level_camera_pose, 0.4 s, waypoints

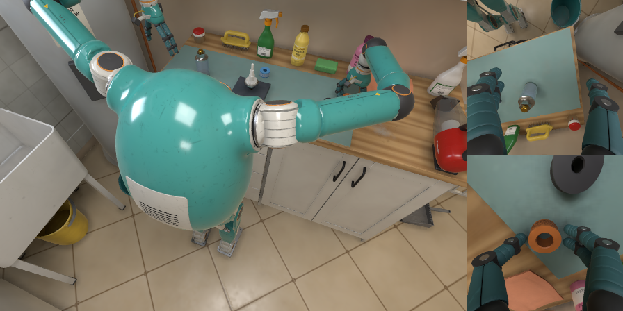R 480 727 781, 1 100 6, -64 -4 76, 58, tips 0 -38 145, 12 36 146, -12 36 146. L -286 543 888, 1 100 0, -76 1 65, 126, tips 0 75 145, 12 -74 147, -12 -74 147. Base. Camera 1638, -1 83 56, 100 1 0
R620682445501600506436496576058t500500500i500500500m500500500 L428636472501600500424501565126t500500500i500500500m500500500 B500500500

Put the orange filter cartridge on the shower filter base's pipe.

R620682445502600506436496576047t500505500i500495500m500495500
